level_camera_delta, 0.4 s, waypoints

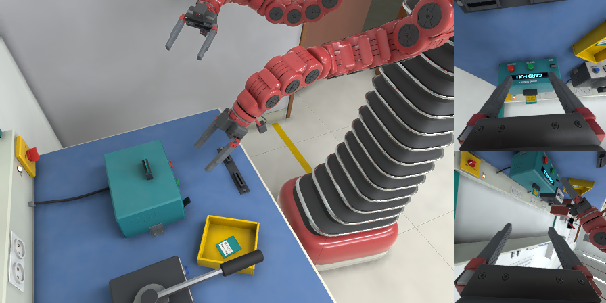R -113 456 781, -35 29 -89, 94 14 -32, 80. L -61 646 571, -64 73 -26, 37 0 -93, 80. Camera 758, 0 74 67, 100 0 0

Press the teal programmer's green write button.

done
